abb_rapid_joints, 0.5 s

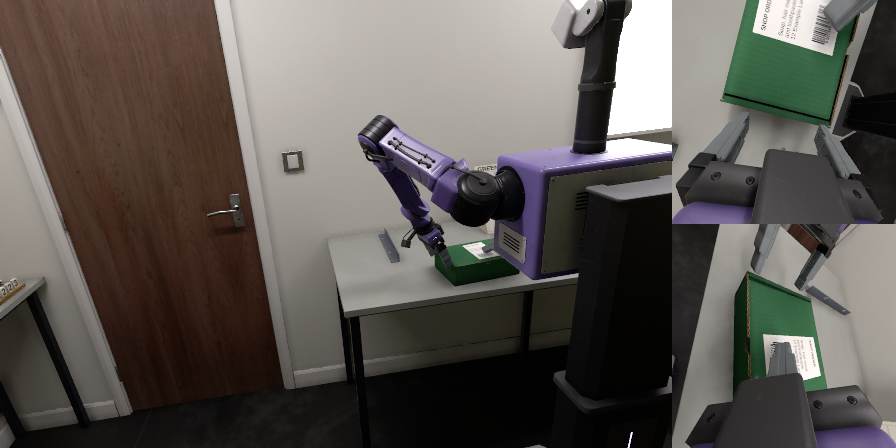R joints 28 44 115 124 -142 -46 -24, 430 14 98, 47 68 -56, 71 8 70, 0. L joints 126 33 18 113 -23 -24 -64, 450 172 84, 4 -41 -91, -99 -13 2, 94. Torso joints 817. Base. Camera -716 643 695, 93 -10 -35, -14 -98 -10
T_ROB_R: MoveAbsJ [28.2,44.3,115.0,123.8,-141.9,-45.8,-24.3], vmax, fine, tool0;
T_ROB_R: g_MoveTo 0.0;
T_ROB_L: MoveAbsJ [126.2,33.5,18.3,112.7,-22.8,-24.4,-63.8], vmax, fine, tool0;
T_ROB_L: g_MoveTo 94.0;
Set_torso [817.4];
Set_base [0.0,0.0,0.0];

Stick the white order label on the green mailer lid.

T_ROB_R: MoveAbsJ [36.3,55.2,122.5,141.1,-124.5,-58.2,-16.8], vmax, fine, tool0;
T_ROB_R: g_MoveTo 84.1;
T_ROB_L: MoveAbsJ [146.9,40.4,8.9,121.5,-21.1,-34.9,-61.9], vmax, fine, tool0;
